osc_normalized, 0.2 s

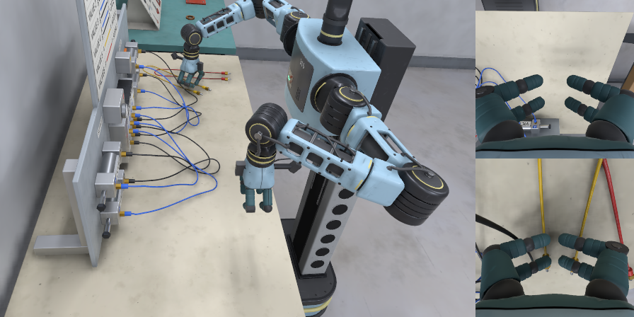R 400 -438 11, -1 0 -100, -58 -82 0, 9, tips 19 -13 109, 19 12 109, -19 13 109, -19 -13 109. L 295 372 192, 0 0 -100, 1 100 0, 28, tips 19 22 109, 19 -22 109, -19 -22 109, -19 22 109. Base. Camera 475 963 842, -17 -74 -65, -99 13 11

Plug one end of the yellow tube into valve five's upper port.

[0.033, 0.041, -0.022, 0.000, 0.000, 0.000, 0.83, 0.000, 0.000, 0.000, 0.000, 0.000, 0.000, 0.000, 0.000, 0.000, 0.000, 0.000, 0.000, 0.000, 0.000, 0.000, 0.000, 0.000, 0.000, 0.50, 0.000, 0.000, 0.000, 0.000, 0.000, 0.000, 0.000, 0.000, 0.000, 0.000, 0.000, 0.000, 0.000, 0.000, 0.000]
